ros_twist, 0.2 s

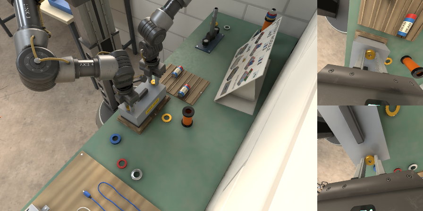R 422 -213 922, 0 0 -100, 100 1 0, 25. L 392 -40 923, 0 0 -100, 97 23 0, 27. Base. Camera 926 -483 1708, -43 38 -82, 70 71 -4

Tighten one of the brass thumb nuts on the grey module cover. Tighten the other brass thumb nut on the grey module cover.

right_twist: {linear: {x: 0.000, y: 0.000, z: 0.000}, angular: {x: 0.00, y: 0.00, z: -2.08}}
right_gripper: {position: 0.000}
left_twist: {linear: {x: 0.000, y: 0.000, z: 0.000}, angular: {x: 0.00, y: -0.02, z: -2.04}}
left_gripper: {position: 0.000}
cmd_vel: {linear: {x: 0.000, y: 0.000}, angular: {z: 0.00}}
